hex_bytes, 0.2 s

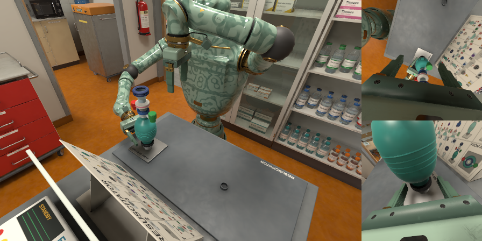R -155 565 601, 62 31 -72, -76 0 -65, 76. L -6 271 565, -1 100 0, -42 -1 -91, 90. Base. Camera 625, 1 61 79, 100 -2 0

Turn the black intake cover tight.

7FE8028128008008004E680C7FD8028008008002E6800800800
